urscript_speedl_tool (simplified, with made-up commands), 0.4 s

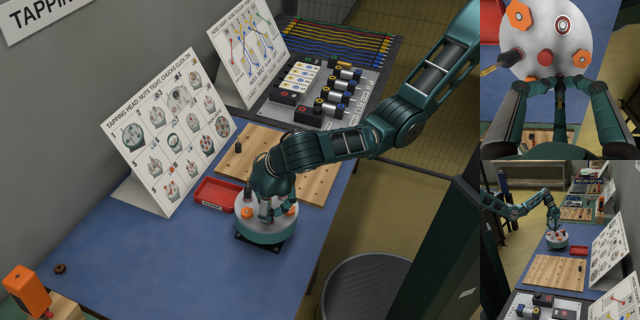R 64 734 620, -1 100 -1, 60 0 -80, 13, tips 0 -15 152, 13 8 151, -13 7 152. Base. Camera 846, 0 68 73, 100 1 0

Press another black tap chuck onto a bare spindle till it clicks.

speedl(in_tool([0.000, 0.001, -0.010, 0.00, 0.00, 0.00]), a=5)
rq_move(255)
set_thumb([0.000, 0.000, 0.000])
set_index([0.000, 0.000, 0.000])
set_middle([0.000, 0.000, 0.000])
set_base([0.000, 0.000, 0.000])
